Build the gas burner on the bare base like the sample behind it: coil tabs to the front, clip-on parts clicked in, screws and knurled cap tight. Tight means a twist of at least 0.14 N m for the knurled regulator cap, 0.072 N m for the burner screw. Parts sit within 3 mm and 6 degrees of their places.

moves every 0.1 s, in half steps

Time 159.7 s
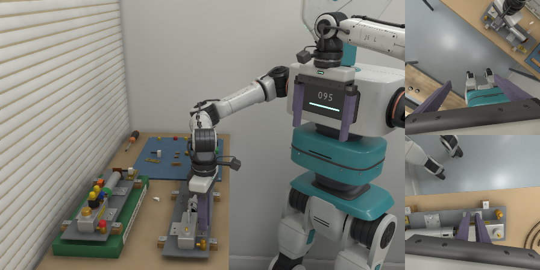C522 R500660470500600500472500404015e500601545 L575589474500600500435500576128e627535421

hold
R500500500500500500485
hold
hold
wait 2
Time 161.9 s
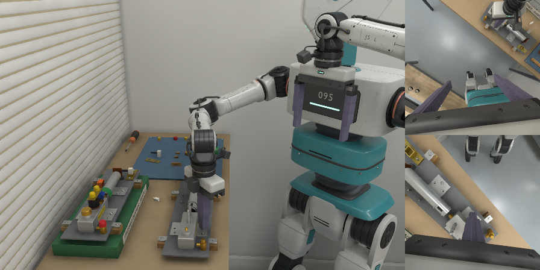C522 R500661470500600500549500413000e499599545 L575589474500600500435500576128e627535421

R500516498500618500500
R500516498500618500500e506518499
R500516498500618500500e504514499
R500516498500618500500
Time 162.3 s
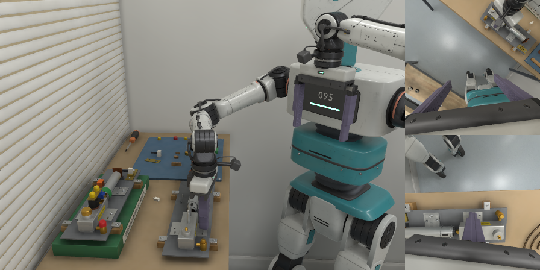C522 R500661471500600500466500406000e500601545 L575589474500600500435500576128e627536421

R500516498500620500500
R500516498500620500500
R499516498498618500500
R499516498498618500500
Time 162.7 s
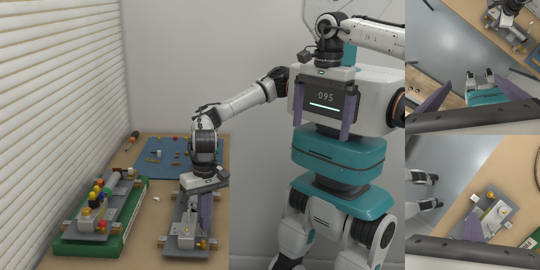C522 R500661471500600500406500465000e502605545 L575589474500600500435500576128e627536421

R499516498500618500500
R499516498500618500500
R499516498500620500500e511520498
R498516500498620500500
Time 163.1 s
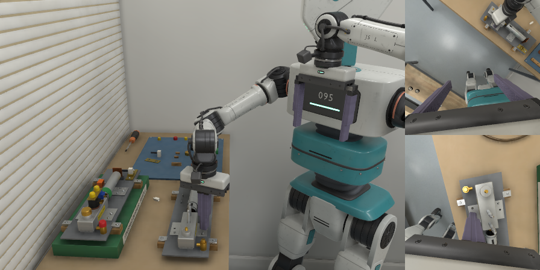C522 R500661470500600500413500549000e504609544 L575589474500600500435500576128e627536421

R498516500498618500500
R498516500500618500500e508514500
R498516500500620498500e504508499
R498516500500620498500e500502502
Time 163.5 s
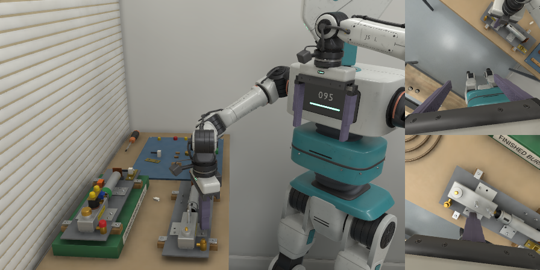C522 R500661470500600500481500598000e505611543 L575589474500600500435500576128e627535421

R498516500500618500500e501506502
R498516500500618500500e503508503
R498516500500618500500e503508503
R500516500500614500500e508514502
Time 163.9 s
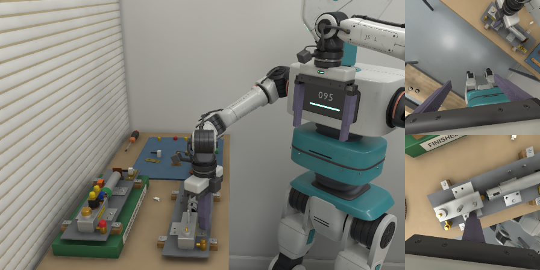C522 R500661470500600500562500579000e505611543 L575589474500600500435500576128e627535421

R500516500500604500500
R500516500500576500500
R500516500500536500500
hold
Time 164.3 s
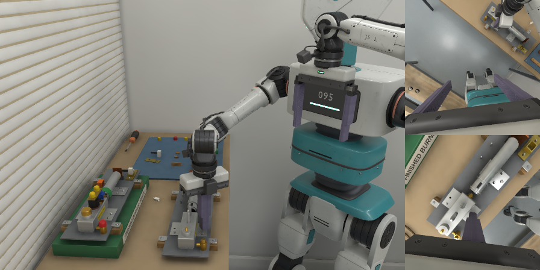C522 R500661470499600500589501546000e507614542 L575589474500600500435500576128e627535421

hold
R500504500500502498500
R500496500500496498500
R500494500500464500500
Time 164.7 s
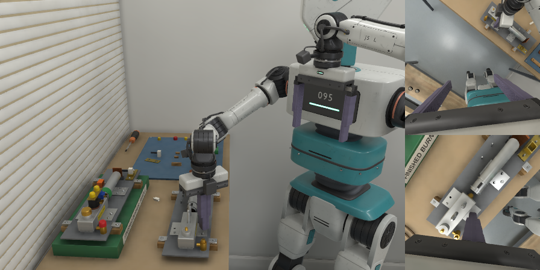C522 R500660470500600500587500550000e507614542 L575589474500600500435500576128e627535421

R500496500500428500500e481474510
R500498500500402500500e474462512
R500500502500390500500
R500500500500386500500
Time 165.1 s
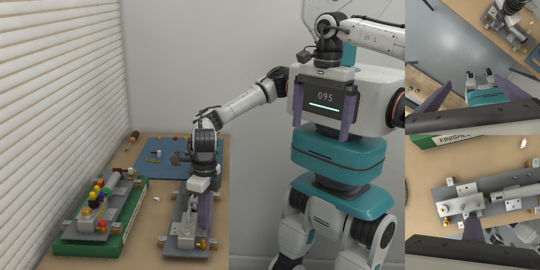C522 R500660470500600500530500595000e503608544 L575589474500600500435500576128e627536421

R500502500500384498500
R500500500500384498500
R500500500500384500500e490478506
R500500500500384500500
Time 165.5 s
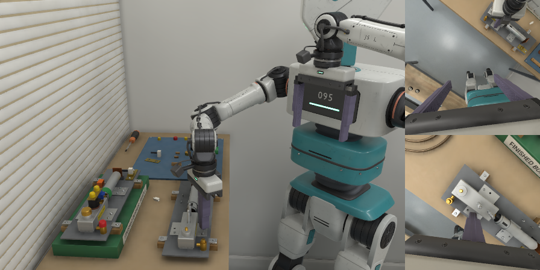C522 R500660470500600500447500585000e501604545 L575589474500600500435500576128e627535421

R500500500500384500500
R500502500500382500500
R500500500500382500500
R500500500500384500500
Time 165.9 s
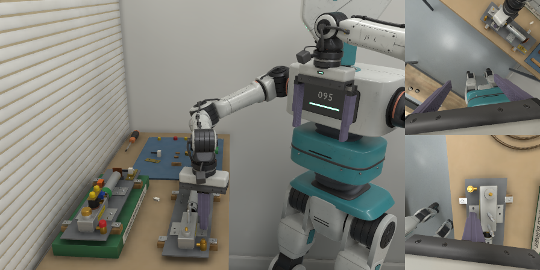C522 R500660470500600500401500513000e500601545 L575589474500600500435500576128e627535421

R500500500500384500500e493482502
R500500500500384500500
R500500500500384500500
R500500500500384500500
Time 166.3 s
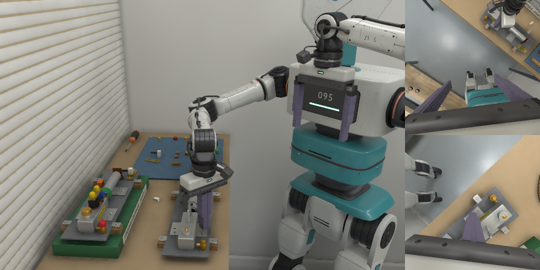C522 R500660470500600500426500433000e499598545 L575589474500600500435500576128e627535421

R500500500500384500500
R500502500500382500500
R500500500500382500500e496484501
R500500500500384500500
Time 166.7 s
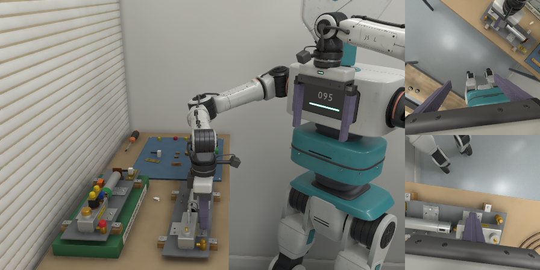C522 R500660470500600500504500400000e498595545 L575589474500600500435500576128e627535421

R500500500500384500500
R500500500500384500500
R500500500500386500500
R500500500500394500500
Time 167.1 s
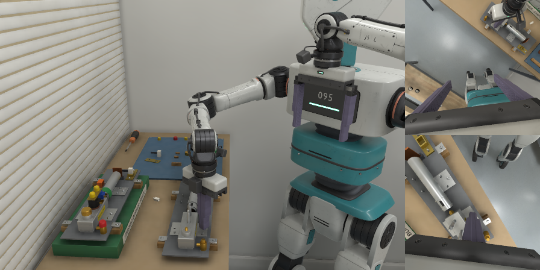C522 R500660470500600500578500438000e498594545 L575589474500600500435500576128e627535421

R500502500500410500500e498490501
R500510500500450500500
R500516500500494500500
R500516500500540500500
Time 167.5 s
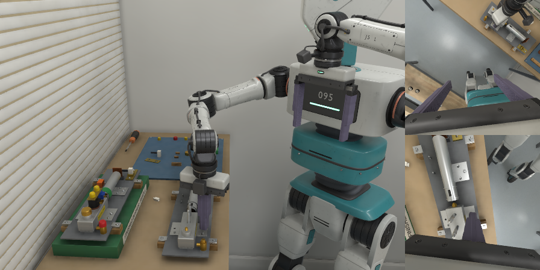C522 R500661470499600500591501459000e498593545 L575589474500600500435500576128e627535421

R500516500500576498500
R500516500500600498500
R500516500500614500500e501510502
R500516500500618500500
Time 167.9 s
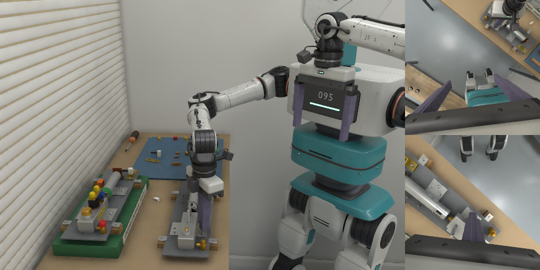C522 R500661470500600500540500408000e498594545 L575589474500600500435500576128e627535421

R500516500500618500500
R500516500500618500500
R500516500500618500500
R500516500500618498500
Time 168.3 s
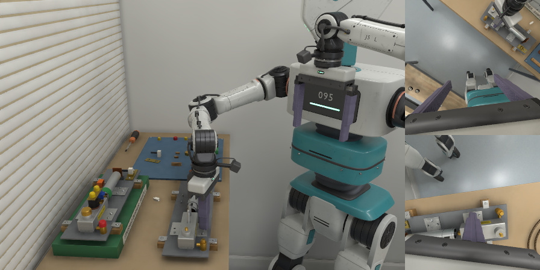C522 R500661470500600500456500410000e499597545 L575589474500600500435500576128e627535421

R500516500500618498500
R500516500500620500500e504514501
R500516500500620500500
R500516500500618500500
